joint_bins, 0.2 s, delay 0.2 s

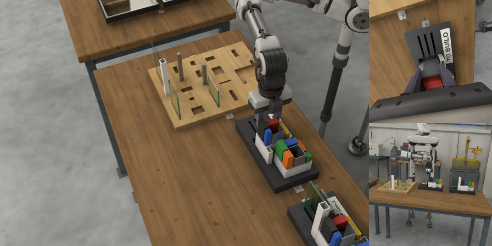R joints 45 103 -87 118 102 -87 -10, 653 111 92, 0 0 -100, -99 13 0, 44. Torso joints 628. Base. Camera 1192 811 1071, -25 -62 -74, -89 45 -8

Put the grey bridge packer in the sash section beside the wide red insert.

128 127 127 128 127 129 128 79 128 128 128 128
